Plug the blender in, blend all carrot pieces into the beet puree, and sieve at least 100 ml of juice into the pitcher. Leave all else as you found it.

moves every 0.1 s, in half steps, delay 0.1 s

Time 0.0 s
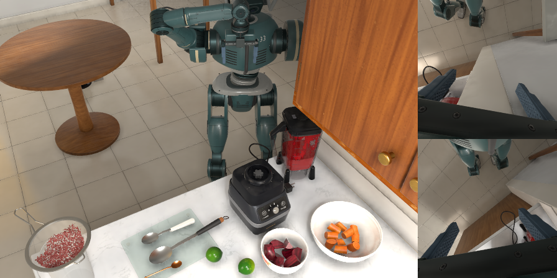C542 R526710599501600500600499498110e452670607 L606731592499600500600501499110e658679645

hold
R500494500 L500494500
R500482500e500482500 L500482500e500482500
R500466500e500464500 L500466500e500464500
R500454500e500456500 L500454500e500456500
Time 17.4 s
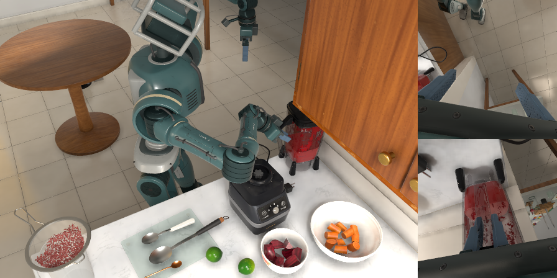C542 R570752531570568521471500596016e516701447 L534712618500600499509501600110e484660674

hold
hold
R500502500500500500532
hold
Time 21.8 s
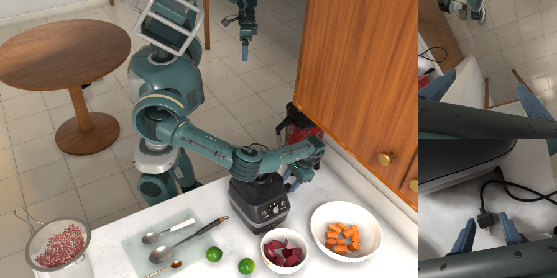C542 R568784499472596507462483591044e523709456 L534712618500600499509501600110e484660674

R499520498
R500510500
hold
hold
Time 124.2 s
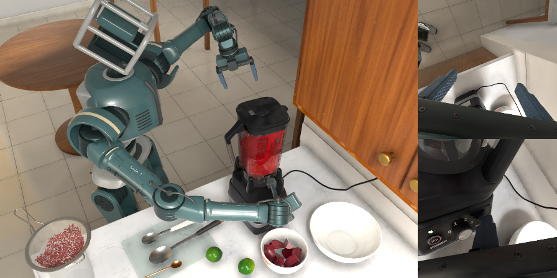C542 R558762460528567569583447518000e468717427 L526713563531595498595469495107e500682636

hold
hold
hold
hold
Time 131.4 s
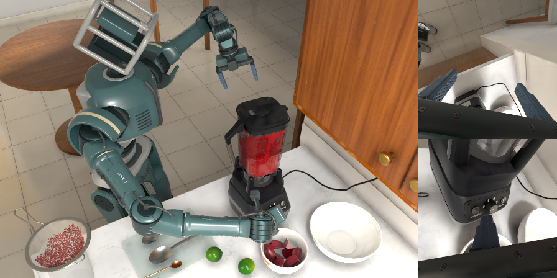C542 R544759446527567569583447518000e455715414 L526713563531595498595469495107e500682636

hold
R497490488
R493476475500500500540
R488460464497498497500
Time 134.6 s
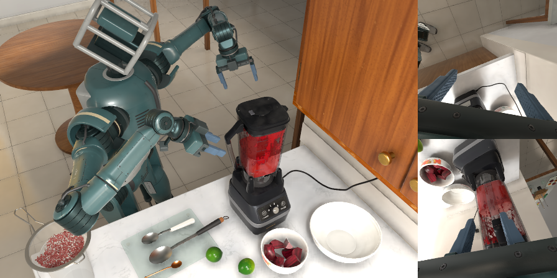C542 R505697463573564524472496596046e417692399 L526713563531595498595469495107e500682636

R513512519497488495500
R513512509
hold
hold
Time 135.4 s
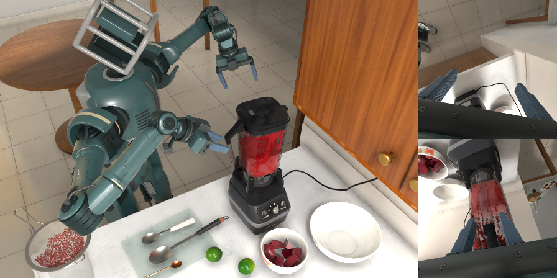C542 R508700467574562527466500594040e420692400 L526713563531595498595469495107e500682636

R540530518
R535526516
R528518511
R522512507
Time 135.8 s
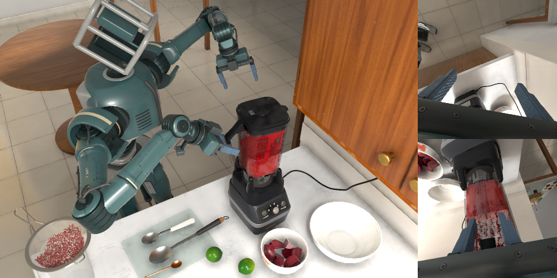C542 R516706470574562526466501594040e427692401 L526713563531595498595469495107e500682636

R516508506
R509504504
R502502501
hold
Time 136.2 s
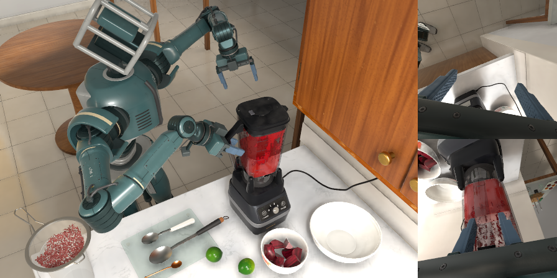C542 R520708471574562526466501594040e431693402 L526713563531595498595469495107e500682636

R499500498500500500460
hold
R500500500
hold
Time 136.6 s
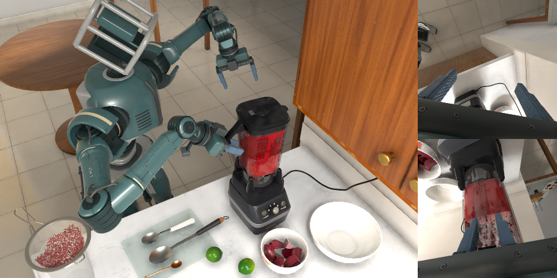C542 R519708471574562526466501594025e431693402 L526713563531595498595469495107e500682636

hold
hold
hold
hold
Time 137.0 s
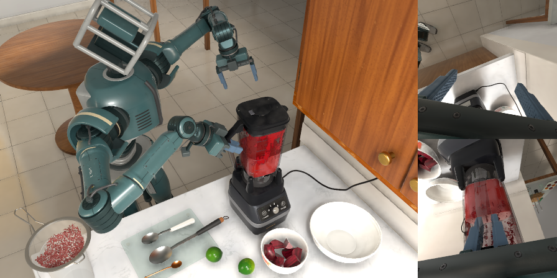C542 R519708471574562526466500594016e431693402 L526713563531595498595469495107e500682636

hold
hold
hold
hold
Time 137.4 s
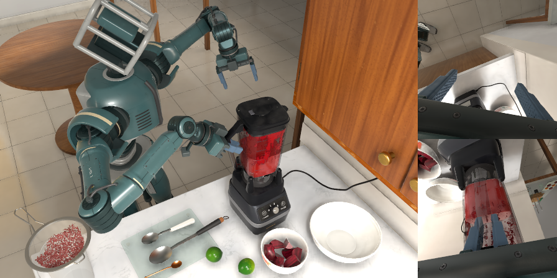C542 R519708471574562526466500594016e431693402 L526713563531595498595469495107e500682636

R500488500501500498500
R500476500501500496500
R498458501502500493500
R496446501503500489500
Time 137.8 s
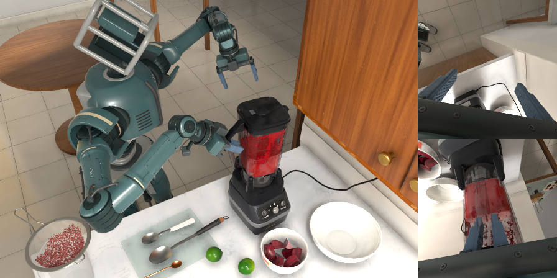C542 R520707471573563526466500594016e431693402 L527714563530595498595470495107e500682636

R490438503
R488442503
R490456503
R490464503
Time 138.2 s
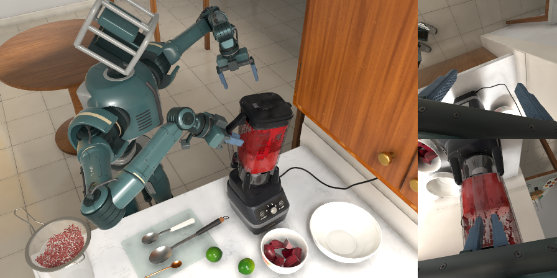C542 R520700471575561526466501594016e432690403 L527713563530595498595470495107e500682636

hold
hold
hold
hold
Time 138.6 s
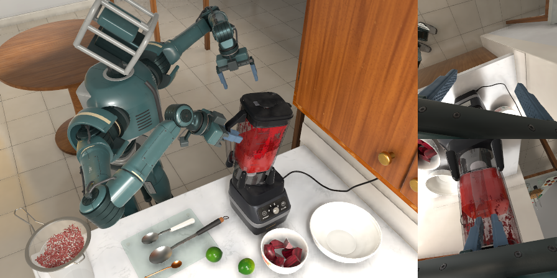C542 R519697471575561526466501594016e432689403 L526713563531595498595469495107e500682636

hold
hold
hold
hold
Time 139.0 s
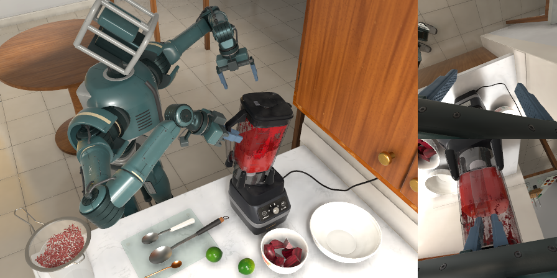C542 R519697471575560527466501594016e432689403 L527713563530595498595469495107e500682636

L497506495494502500500
L495512489485504500500
L495520481478508502500
L493528475471510501500
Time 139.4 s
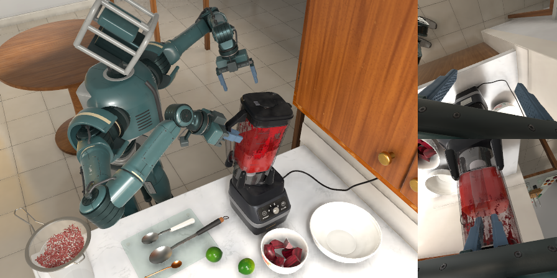C542 R519697471575560527466501594016e432689403 L526715561530595490595469495107e499684638

L493530473469510502500
L492528471469510502500
L492528471467510500500
L490528471467510500500
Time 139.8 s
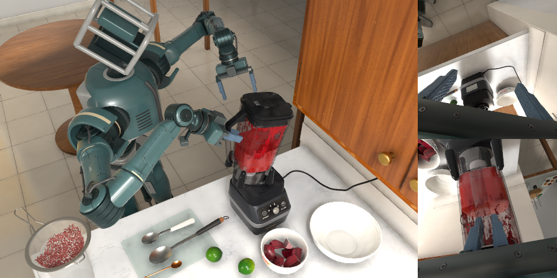C542 R519697471575560527466501594016e432689403 L525722555527590466595470495107e495691644

L491528473468510502500
L493526473469510502500
L492518479475508500500
L495512487484506500500
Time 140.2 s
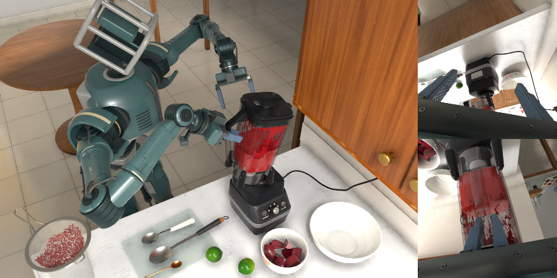C542 R519697471575560527466501594016e432689403 L524728549522580444595470495107e488697650

L497506495492502500500
hold
hold
R505488505500500500500
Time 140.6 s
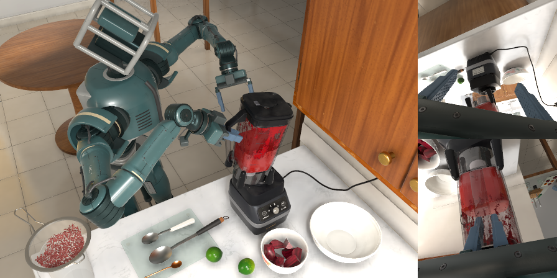C542 R519697471575560527466501594016e432689403 L523730547522577440595469495107e486698651

R515484509497500505500
R520482513494500510500
R522480515492500510500
R522480513492500510500
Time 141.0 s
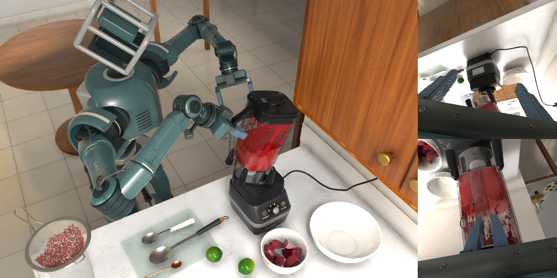C542 R523695473569568524466502594016e438686406 L523730547522577440595469495107e486698651

R524480512494500510500
R524480512494500510500
R522480513494500508500
R517476510495502505500
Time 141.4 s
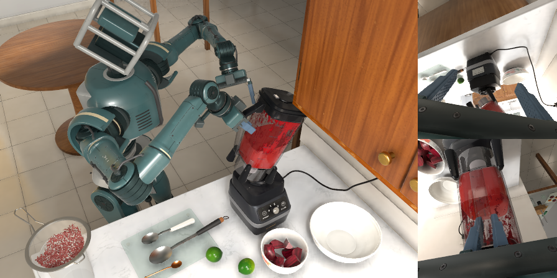C542 R529693476560578520465503594016e449680413 L523730547522577440595469495107e486698651

R512472505496502501500
R505476503
hold
hold
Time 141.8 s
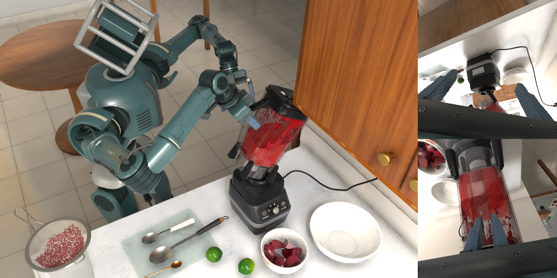C542 R531690477556581517466504594016e454676417 L523730547522577440595469495107e486698651

hold
hold
R496486501
R494486502
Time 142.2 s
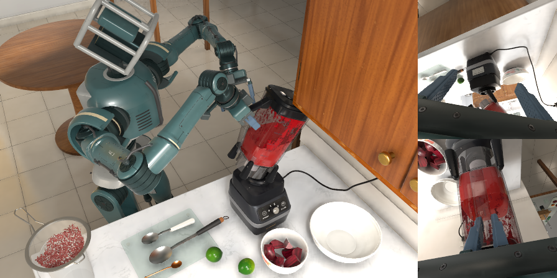C542 R531691477556581517466504594016e454676417 L523730547522577440595469495107e486698651

R494484502
Re490496494
hold
R496488501
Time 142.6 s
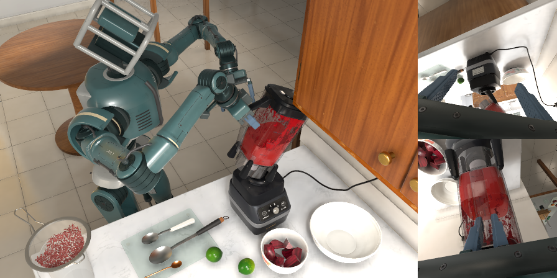C542 R531690478556581517466504594016e454676417 L523730547522577440595470495107e486698651

hold
R502488501504500493500
R514490498508500490500
R522494496509500487500
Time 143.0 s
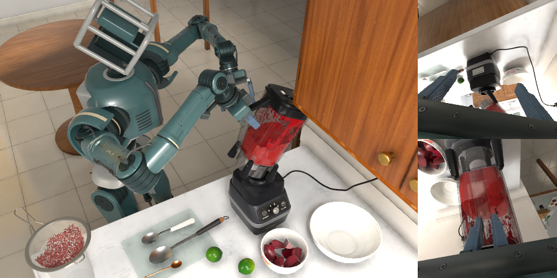C542 R531690478556581518466503594016e454676417 L523730547522577440595469495107e486698651

R518502497509500485500
R508510500508500483500
R496512499506498484500
R487510497506498484500
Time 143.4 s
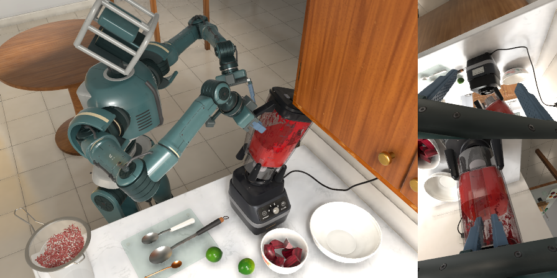C542 R536694477562575522466501594016e453680415 L523730547522577440595470495107e486698651

R481508497506500484500
R476506494506500484500
R471502493508500481500
R469500492507500480500
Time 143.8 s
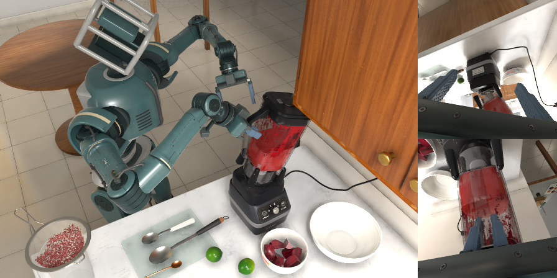C542 R532698475568569525466500594016e448685410 L523730547521577440595470495107e486698651

R469502492508498481500
R471502491506498482500
R471502493506500484500
R474502494507500486500
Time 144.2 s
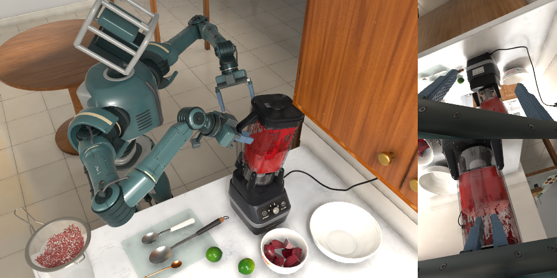C542 R527701473576558527466501594016e438691405 L523730547521577440595470495107e486698651

R474502494507500486500
R476502494505500486500
R478500495505500488500
R478500495504500491500
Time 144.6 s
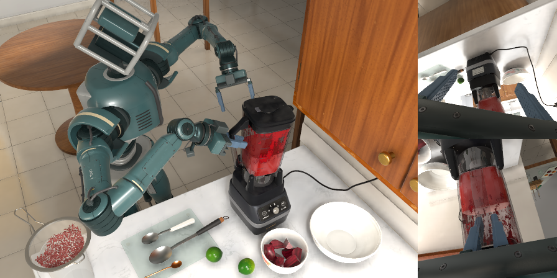C542 R523704472582550529466501594016e430695401 L523730547521577440595470495107e486698651

R479500497504498491500
R481498497504498493500
hold
hold
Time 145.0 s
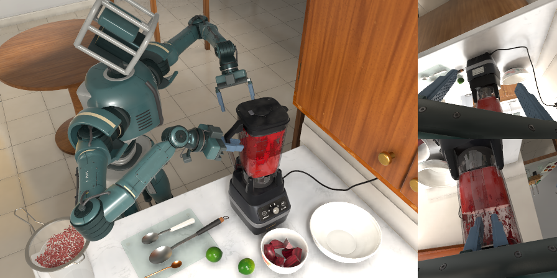C542 R520705471584544530466501594016e425698400 L523730547521577440595470495107e486698651

hold
R490494503
R492500502502500499518
R492500502
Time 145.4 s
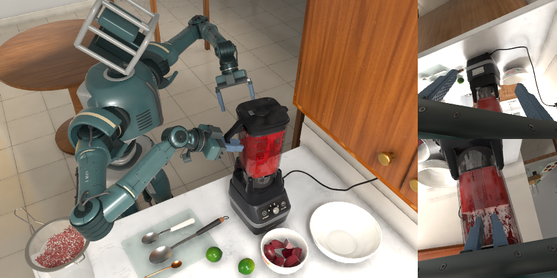C542 R520705471584544530466501594016e424698400 L523730547521577440595470495107e486698651

hold
hold
hold
hold
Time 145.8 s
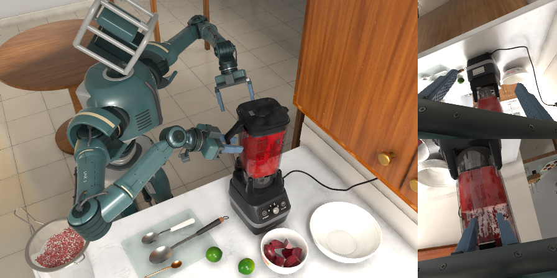C542 R519705471585544530466500594034e424698400 L523730547522577440595469495107e486698651

hold
R500504500498500507500
R499506498495500514500e511484503
R499508498492500519500
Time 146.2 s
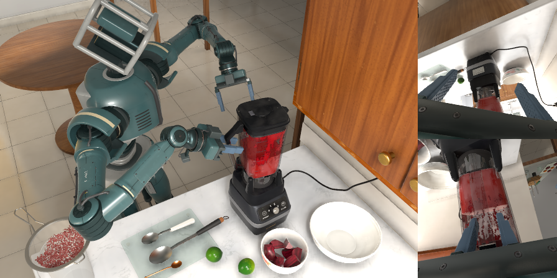C542 R519706471583547530466500594034e424698400 L523730547522577440595469495107e486698651

R501508498492500523500
R499508498490500525500
R499508496490500523500
R504504499494500516500
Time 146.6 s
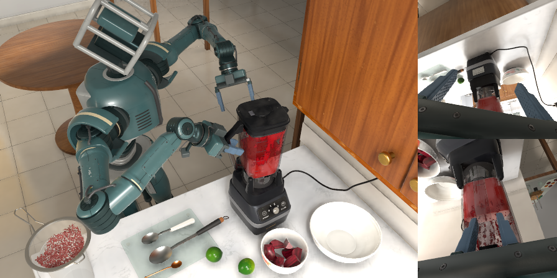C542 R519707470574562527466500594034e430694401 L523730548522577440595469495107e486698651

R507502502498500509500
R505502503
hold
hold
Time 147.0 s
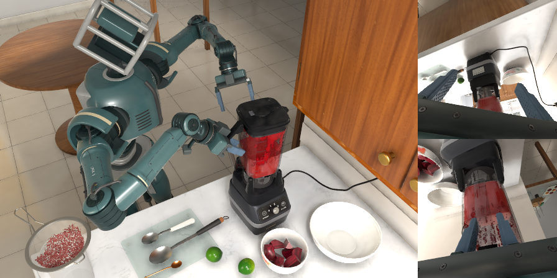C542 R520708471570567525466500594034e433692403 L523729547522577440595469495107e486698651

R502500499500500500466
hold
hold
hold
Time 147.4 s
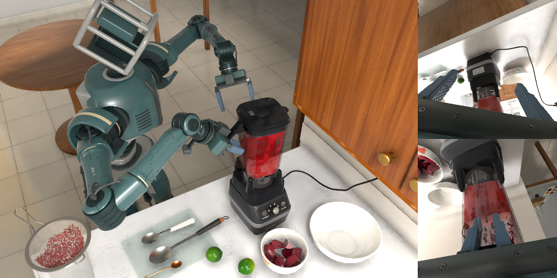C542 R520708471570567525466500594017e434692403 L523729547522577440595469495107e486698651

hold
hold
hold
hold
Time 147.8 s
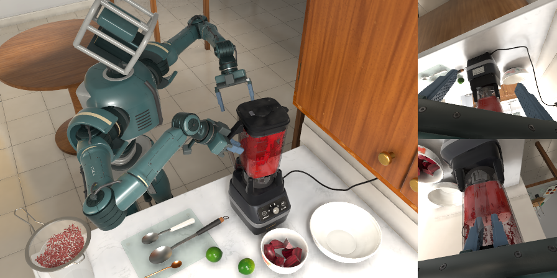C542 R520708471570567525466500594016e434692403 L523729547522577440595469495107e486698651

hold
hold
hold
hold
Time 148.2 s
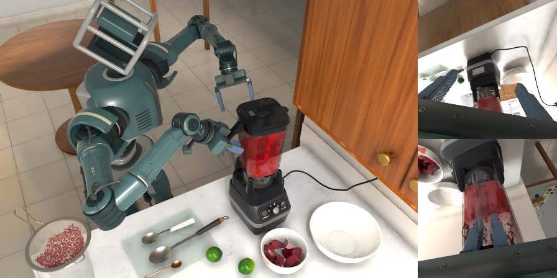C542 R520708471570567525466500594016e434692403 L523729547522577440595469495107e486698651

R501492502501500496500 L508494506502500501500
R501484502502500493500 L517484516509496502500
R499474502503500489500 L531468531516492504500
R499462502506500484500 L541456545522490507500
